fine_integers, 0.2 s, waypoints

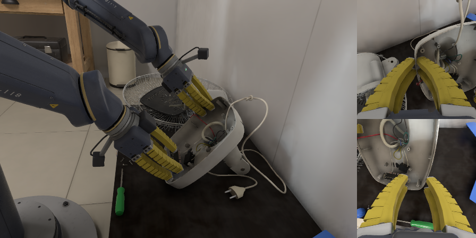R 488 -34 89, 66 19 -73, 12 -98 -14, 42. L 601 130 146, 70 -13 -70, -21 -98 -2, 0. Camera 449 -473 432, 10 88 -46, 99 -8 5
48822,-3376,8894,-27681,-887,-10584,4237,60110,13024,14596,28272,-3190,11832,22

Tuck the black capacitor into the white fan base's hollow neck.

48824,-3375,8897,-27680,-881,-10584,4163,57891,11512,14492,28813,-1669,12029,22
